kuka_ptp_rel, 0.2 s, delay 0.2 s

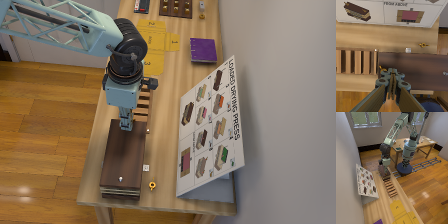R joints 61 52 74 0 54 36, 496 -827 152, 0 -1 -100, -99 11 0, 0. Torso joints 155. Base. Camera -70 -893 995, 60 -6 -80, 3 -100 10

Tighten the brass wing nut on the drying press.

PTP_REL {A1 -0.36, A2 0.13, A3 -0.76, A4 0.04, A5 0.31, A6 0.39}
GRIP(46.5)
